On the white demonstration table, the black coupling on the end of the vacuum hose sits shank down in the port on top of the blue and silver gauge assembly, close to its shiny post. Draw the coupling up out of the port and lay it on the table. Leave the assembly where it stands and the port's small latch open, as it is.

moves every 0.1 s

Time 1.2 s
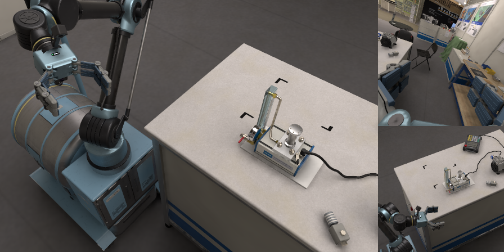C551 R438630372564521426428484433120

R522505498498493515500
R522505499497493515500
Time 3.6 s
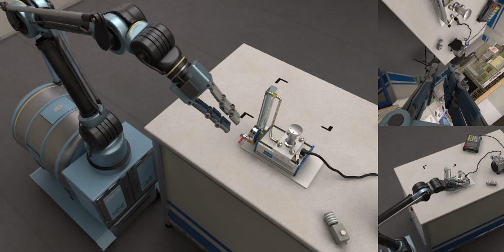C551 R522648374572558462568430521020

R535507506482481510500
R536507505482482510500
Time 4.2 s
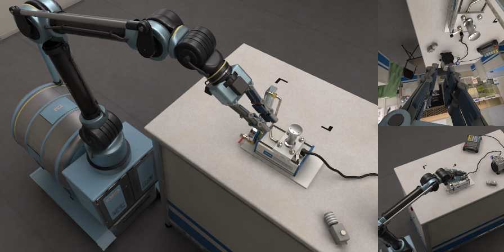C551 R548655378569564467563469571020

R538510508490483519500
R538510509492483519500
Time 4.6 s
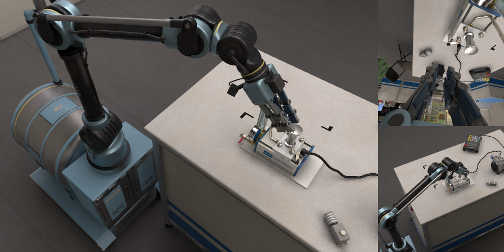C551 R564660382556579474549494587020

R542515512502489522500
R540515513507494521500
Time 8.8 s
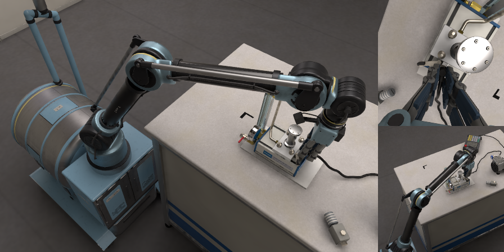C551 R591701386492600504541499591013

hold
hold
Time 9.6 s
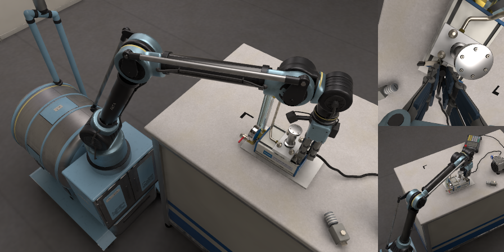C551 R590700387503600499542500591013

R499491501499500497500
R499489501
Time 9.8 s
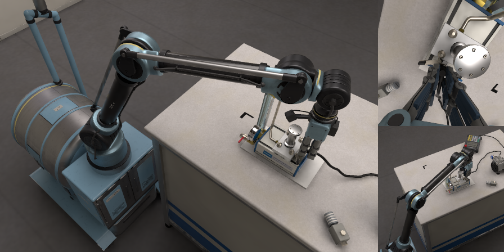C551 R590698387505600498542499591013

R499489501
R499490501
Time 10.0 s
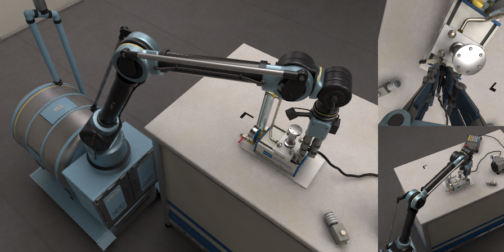C551 R590697387505600498542499591013

R499493501
hold
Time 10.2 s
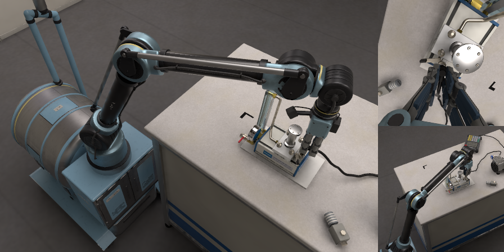C551 R590695387505600498542499591013

hold
hold
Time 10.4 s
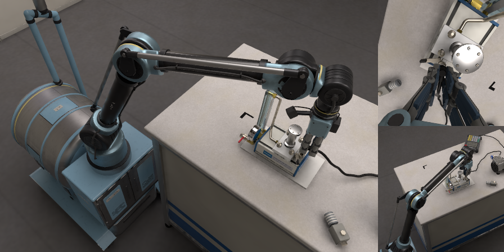C551 R590695387505600498542499591013

R509494503499501499500
R519489507498502497500
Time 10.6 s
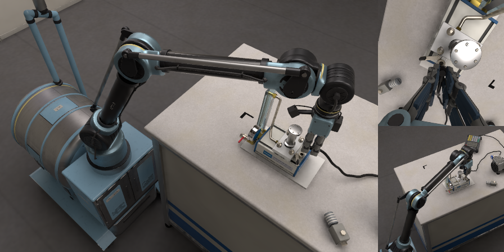C551 R592694387506600498542500591013

R531489515496504493500
R538491523494506488500
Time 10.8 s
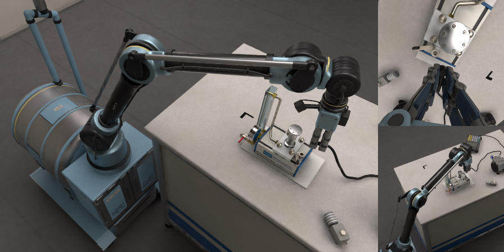C551 R597692389509599496544500590013

R540496528492507485500
R538499530491508484500
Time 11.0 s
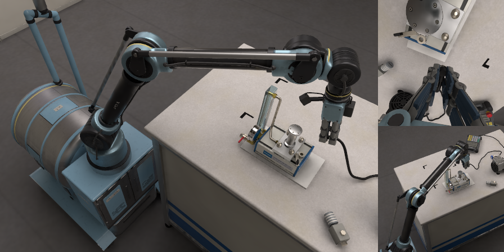C551 R608692396521597488550500587013

R535502530491508485500
R533505529490508485500
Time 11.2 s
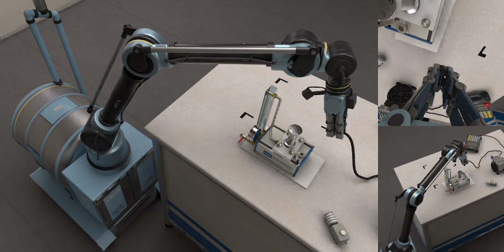C551 R615692402529594480555500583013

R530508528490508485500
R527510528489508485500
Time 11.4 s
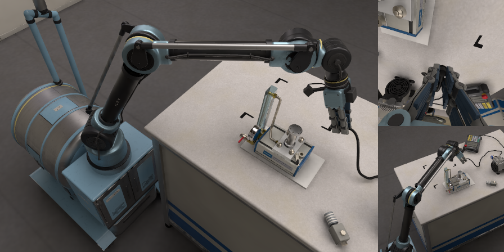C551 R621695408537588472560500580013

R525513526489507486500
R523515525489506486500
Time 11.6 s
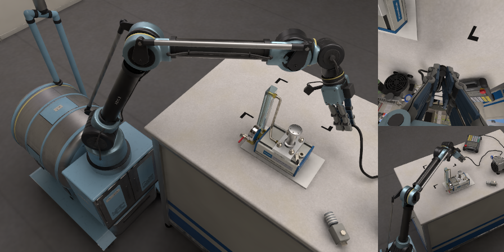C551 R626698413544582463564500577013

R521519524488505486500
R518523523488504486500
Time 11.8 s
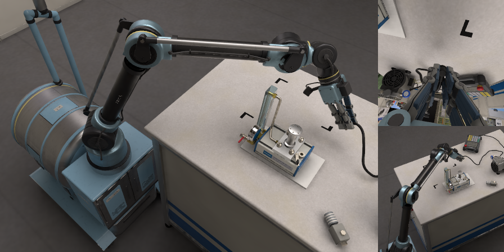C551 R630702418551573455567500574013

R514528519489503488500
R510531514491501490500
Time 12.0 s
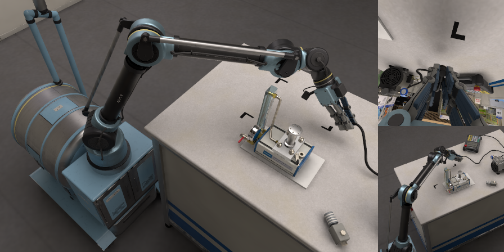C551 R633708421556565448568499573013

R505528508494500495500
R502522504498500498500
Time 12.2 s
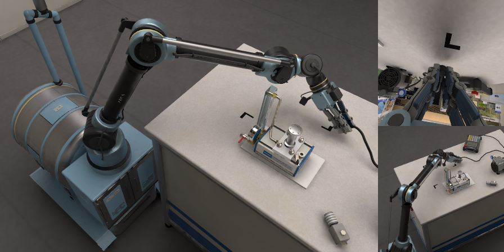C551 R634713422558561446568500573013

R500515502
R499509501
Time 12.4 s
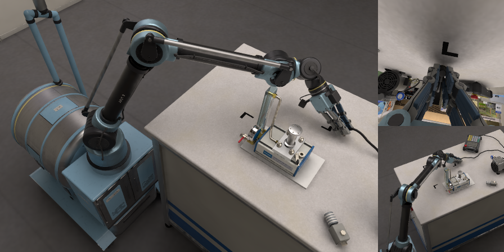C551 R634717423558561446568499573013

R499504501
R499501501
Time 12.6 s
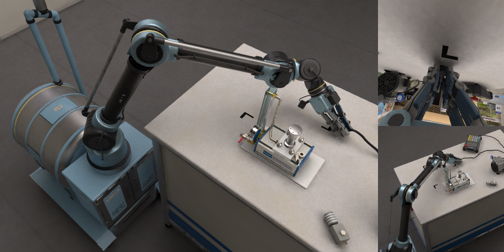C551 R634718423558561446568499573013

hold
hold
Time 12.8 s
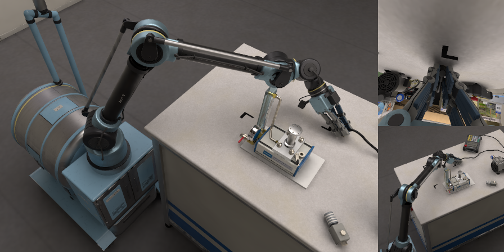C551 R634718423558561446568499573013

R499500501500500501537
hold
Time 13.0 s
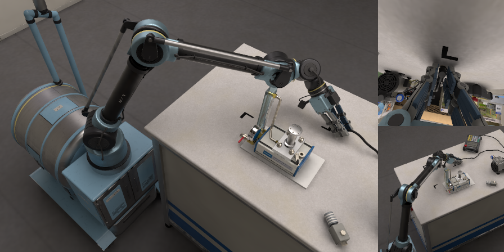C551 R634719423558562446568500573028

R500499501500500500500
R500499501
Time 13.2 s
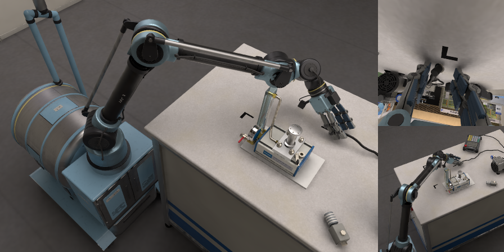C551 R634719423558562446568500573050

hold
hold
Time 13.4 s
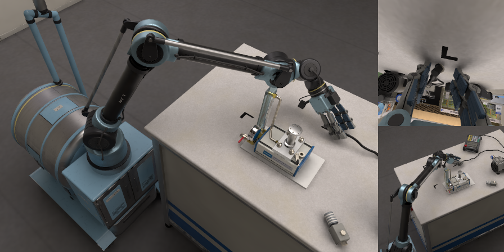C551 R634719423558562446568500573050

R497495503
R493489507
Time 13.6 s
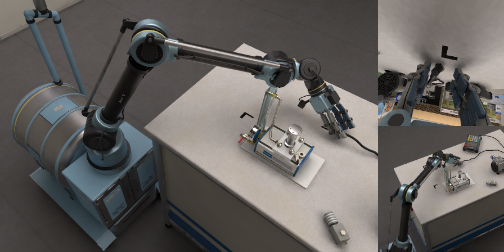C551 R634718423558562446568500573050

R488479511
R485468514
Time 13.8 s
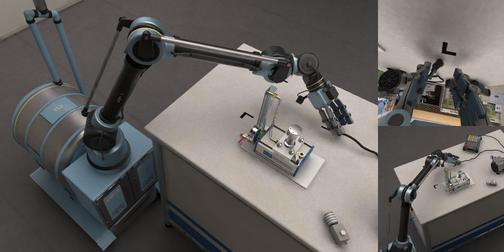C551 R631713426558562446568500573050

R484459515
R486455514
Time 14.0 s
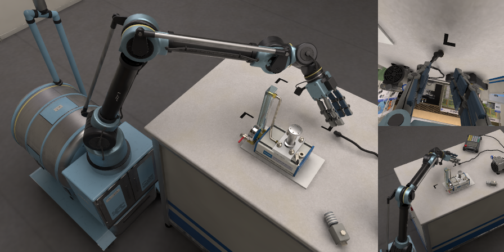C551 R628704429558562446568500573050

R489459511
R492466508
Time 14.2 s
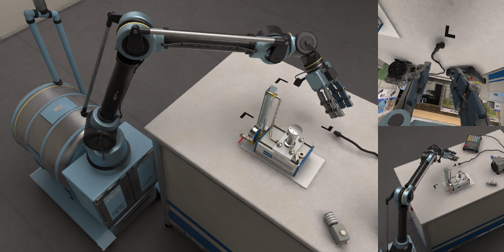C551 R626696431557562447568500573050

R495477505
hold
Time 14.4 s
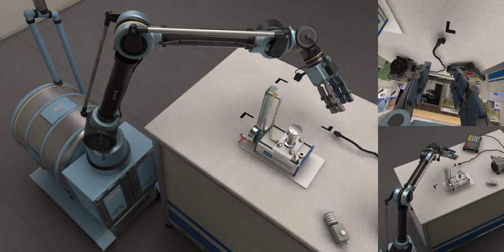C551 R625692431557562446568500573050

R499497501
hold
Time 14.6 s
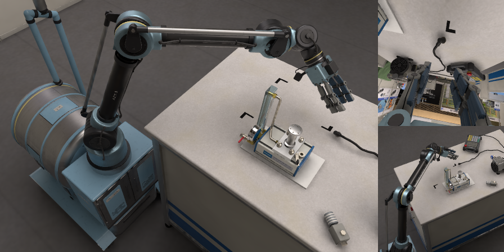C551 R625692431558562446568500573050

hold
hold
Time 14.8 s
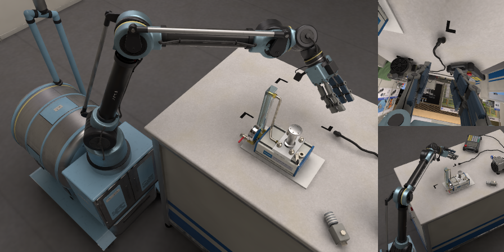C551 R625692431558562446568500573050

hold
hold
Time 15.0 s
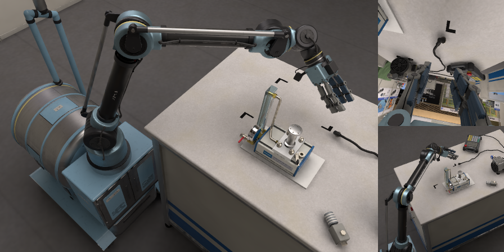C551 R625692431558562446568500573050

hold
hold
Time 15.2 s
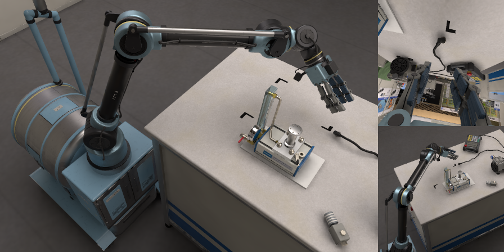C551 R625692431558562446568500573050

hold
hold
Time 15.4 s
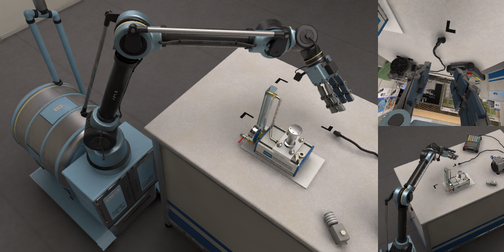C551 R625692431558562446568500573050

hold
hold
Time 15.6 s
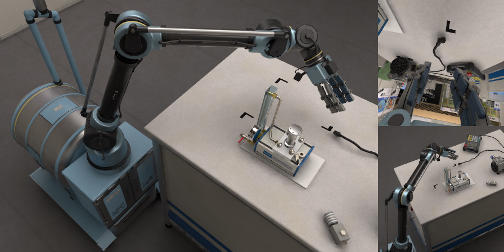C551 R625692431558562446568500573050

hold
hold
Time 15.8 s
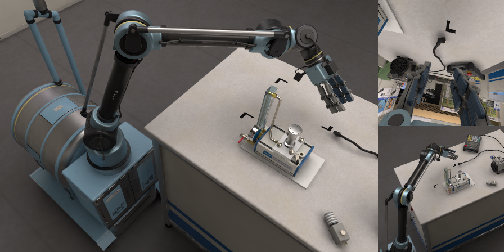C551 R625692431558562446568500573050

hold
hold
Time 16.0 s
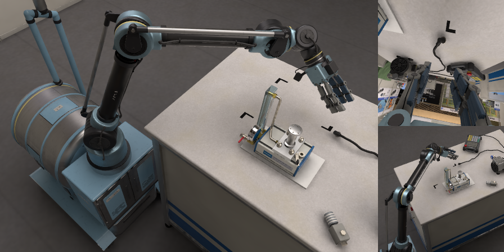C551 R625692431558562446568500573050

hold
hold
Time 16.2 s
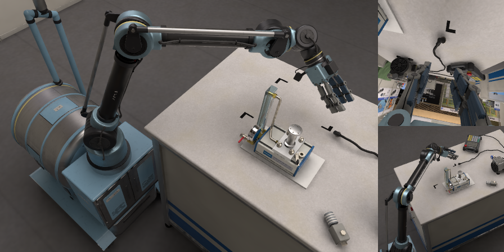C551 R625692431558562446568500573050

done
